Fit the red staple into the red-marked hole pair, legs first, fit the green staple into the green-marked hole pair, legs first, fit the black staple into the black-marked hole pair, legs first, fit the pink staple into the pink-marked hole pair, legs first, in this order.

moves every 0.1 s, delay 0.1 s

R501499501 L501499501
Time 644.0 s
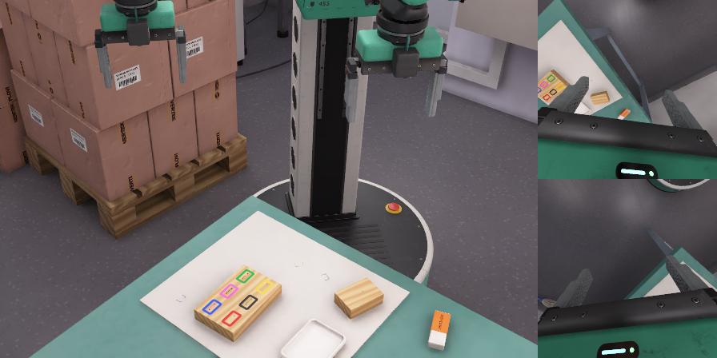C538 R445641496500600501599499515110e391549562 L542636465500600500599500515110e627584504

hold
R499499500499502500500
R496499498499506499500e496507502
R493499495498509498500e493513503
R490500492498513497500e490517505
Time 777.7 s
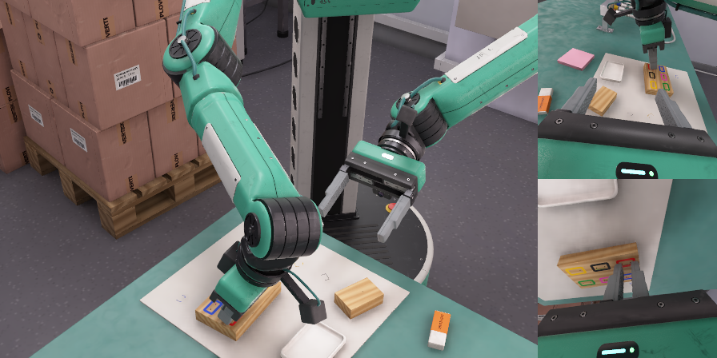C538 R485684410465591521447500415013e471625486 L526663435447534422417499556088e631596504

hold
hold
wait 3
R500496502
R501493503500500499500
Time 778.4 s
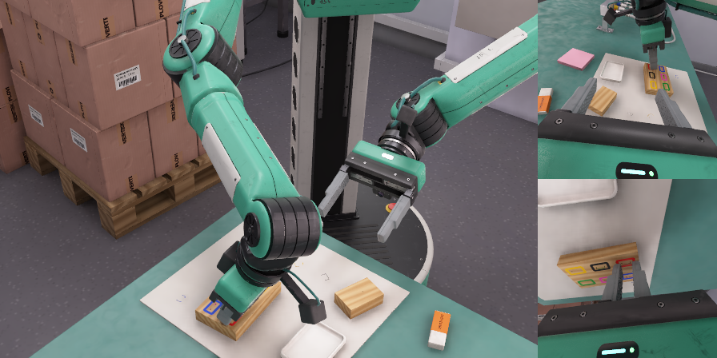C538 R485684410465591521447500415016e471625486 L526663435447534422417499556088e631596504

R503493506496500494500
R505494510492500489500
R507497515490500486500
R510498517490500485500
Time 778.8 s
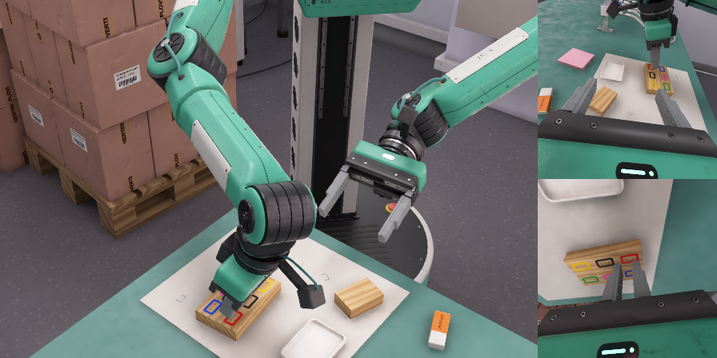C538 R486682411473595517447500415016e462628488 L526663435447534422417499556088e631596504

R510501516491500485500
R508501512492501487500
R505502507494501490500
R502501503496500494500
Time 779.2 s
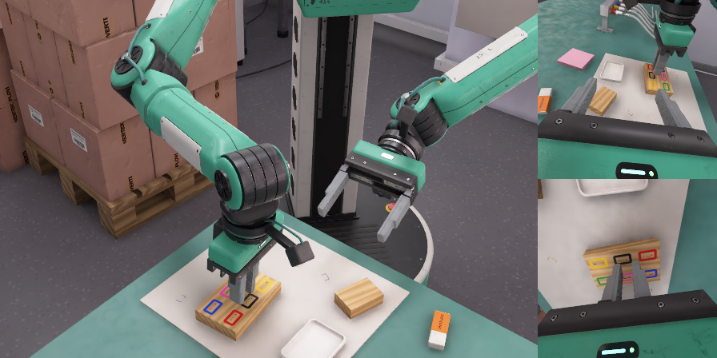C538 R489682417493600504447500415016e446637496 L526663435447534422417500556088e631596504

R501501502498500497500
hold
hold
hold
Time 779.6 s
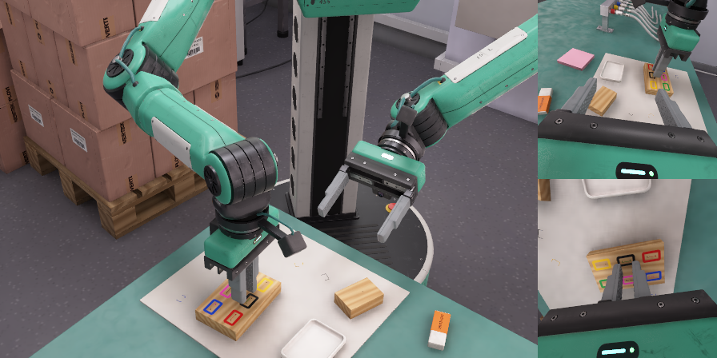C538 R490683418499600501446500416016e443639498 L526663435447534422417499556088e631596504

hold
hold
R501499500
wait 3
R501501502
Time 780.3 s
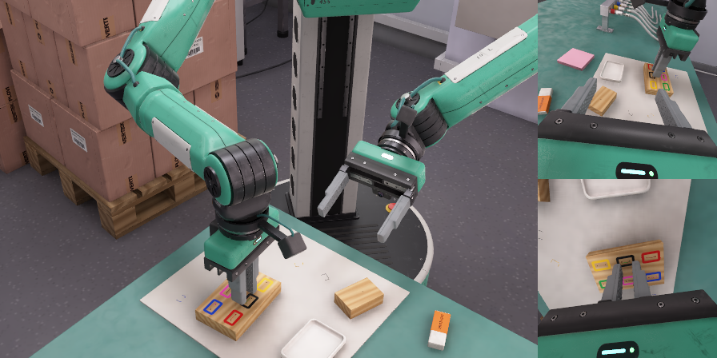C538 R490683417499600501446500416016e443639498 L526663435447534422417499556088e631596504

R501503502
R501503502
R501502501
R501501501
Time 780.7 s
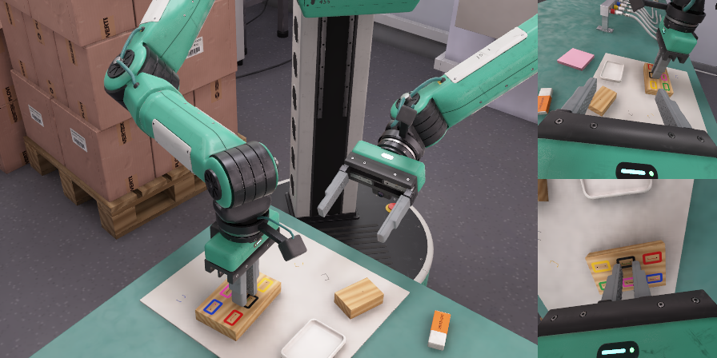C538 R490685418499600501446500416016e443640498 L526663435447534422417499556088e631596504

R501501501
hold
hold
hold
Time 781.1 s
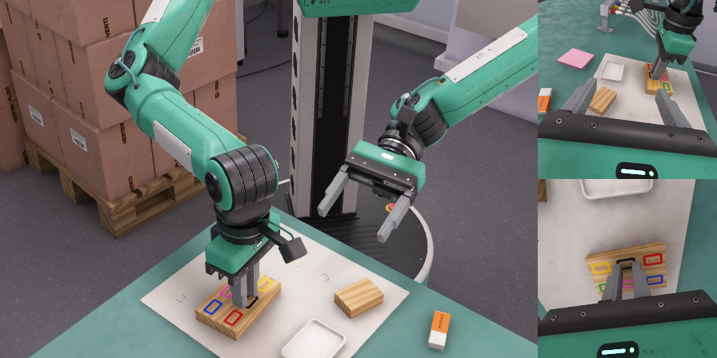C538 R490685418499600501446500416016e444640498 L526663435447534422417499556088e631596504

hold
hold
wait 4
R501499501500500500495
hold
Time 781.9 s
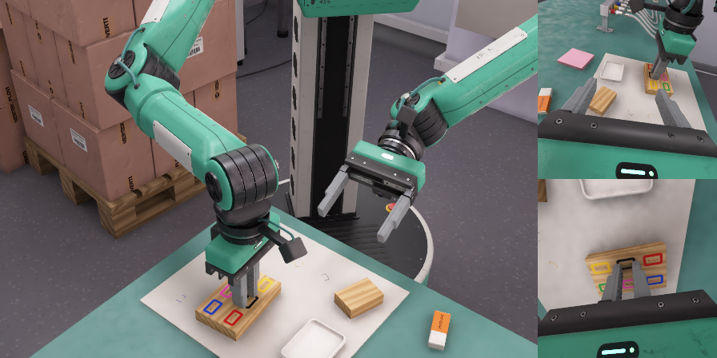C538 R490685418499600501446500416016e444640498 L526663435447534422417499556088e631596504

hold
hold
hold
hold
